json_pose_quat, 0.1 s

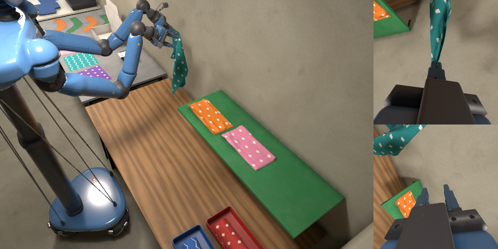R 709 -115 657, 86 0 -50, 50 -1 86, 41. L 811 76 604, 67 -30 -68, 43 90 3, 2. Base. Camera 84 -1242 1348, 38 59 -72, 85 -52 2
{"right": {"position": [0.709, -0.115, 0.657], "rotation": [0.351, 0.615, 0.611, 0.354], "gripper": 0.041}, "left": {"position": [0.811, 0.076, 0.604], "rotation": [0.393, 0.208, 0.893, -0.076], "gripper": 0.002}, "base": [0.000, 0.000, 0.000]}

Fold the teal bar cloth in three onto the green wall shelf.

{"right": {"position": [0.701, -0.118, 0.645], "rotation": [0.343, 0.626, 0.600, 0.361]}, "left": {"position": [0.805, 0.073, 0.598], "rotation": [0.378, 0.269, 0.886, -0.008], "gripper": 0.000}}
